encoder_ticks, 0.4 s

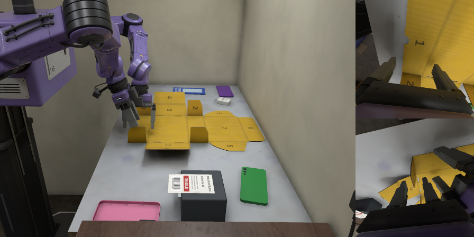R joints 114 17 58 128 -86 -75 134, 373 -24 95, 34 0 -94, -2 100 0, 40. L joints 89 40 68 120 -79 -68 11, 376 51 39, -3 -24 -97, 100 3 -3, 94. Torso joints 752. Base. Camera 532 -953 548, -1 90 -43, 100 1 1
3344,2243,2710,3503,1070,1196,3570,40,3066,2498,2824,3412,1145,1280,2172,94,752,0,0,2048

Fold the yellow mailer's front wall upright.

3344,2244,2710,3504,1067,1197,3571,40,3060,2495,2821,3406,1139,1286,2162,94,752,0,0,2048
